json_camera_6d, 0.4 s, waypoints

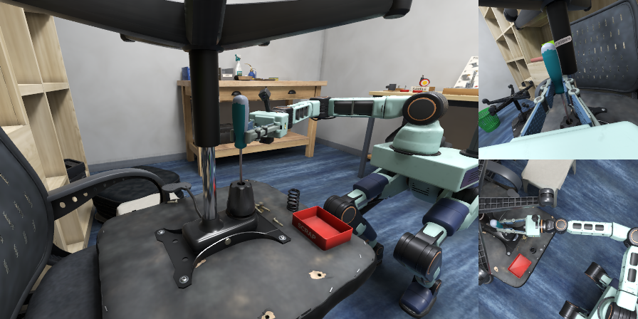R 10 -54 500, -47 29 -84, -88 -17 43, 21. Base. Camera 886, 0 -94 -33
{"arm": {"position": [0.010, -0.054, 0.500], "rotation": [0.019, -0.941, -0.337, -0.885, -0.173, 0.433], "gripper": 0.021}, "base": [0.000, 0.000, 0.000]}

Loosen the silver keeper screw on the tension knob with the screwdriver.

{"arm": {"position": [0.005, -0.050, 0.501], "rotation": [0.016, -0.941, -0.337, -0.987, -0.069, 0.145], "gripper": 0.000}, "base": [0.000, 0.000, 0.000]}
